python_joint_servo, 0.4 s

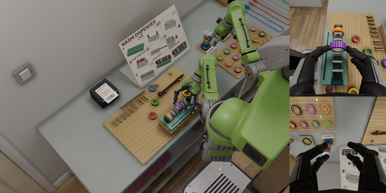R joints 26 -2 56 66 57 -134 -63, 541 -387 207, 28 0 -96, 0 100 0, 50, tips 18 -33 147, 18 33 147, -18 33 147, -18 -33 147. L joints -46 7 62 16 84 154 -24, 420 13 119, -1 68 -73, 100 2 0, 37, tips 18 26 147, 18 -27 148, -18 -66 147, -18 46 147. Torso joints 776. Base. Camera -86 640 1462, 42 -33 -84, -68 -74 -5
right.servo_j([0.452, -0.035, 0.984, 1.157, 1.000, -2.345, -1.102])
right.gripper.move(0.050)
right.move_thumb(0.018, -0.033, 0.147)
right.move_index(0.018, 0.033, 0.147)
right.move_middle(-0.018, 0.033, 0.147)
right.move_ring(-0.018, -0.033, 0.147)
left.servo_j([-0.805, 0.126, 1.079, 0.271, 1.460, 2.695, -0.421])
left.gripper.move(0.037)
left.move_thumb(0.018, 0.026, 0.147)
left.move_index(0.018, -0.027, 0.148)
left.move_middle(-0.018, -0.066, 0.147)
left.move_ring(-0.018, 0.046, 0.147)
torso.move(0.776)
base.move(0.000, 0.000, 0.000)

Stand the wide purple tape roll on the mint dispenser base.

right.servo_j([0.453, -0.036, 0.984, 1.158, 1.000, -2.345, -1.103])
left.servo_j([-0.804, 0.151, 0.955, 0.348, 1.514, 2.638, -0.359])
left.gripper.move(0.022)
left.move_thumb(0.018, 0.015, 0.144)
left.move_index(0.018, -0.013, 0.145)
left.move_middle(-0.018, -0.065, 0.147)
